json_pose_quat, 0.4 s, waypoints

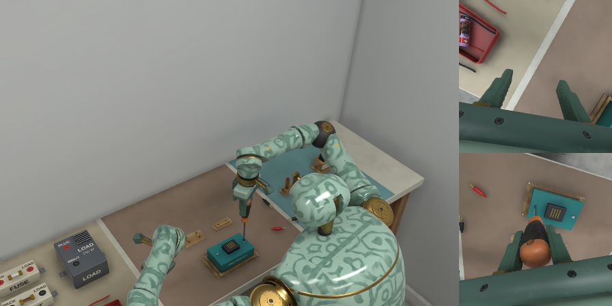R 441 -40 212, 1 0 -100, -33 94 0, 33. L 489 306 131, 34 5 -94, 16 -99 1, 66. Base. Camera -365 853 1373, 56 -56 -61, -70 -72 2
{"right": {"position": [0.441, -0.040, 0.212], "rotation": [0.003, -0.170, 0.985, 0.000], "gripper": 0.033}, "left": {"position": [0.489, 0.306, 0.131], "rotation": [0.011, -0.981, -0.080, -0.174], "gripper": 0.066}, "base": [0.000, 0.000, 0.000]}

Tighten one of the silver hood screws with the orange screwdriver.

{"right": {"position": [0.441, -0.040, 0.211], "rotation": [0.005, -0.075, 0.997, 0.001], "gripper": 0.000}}
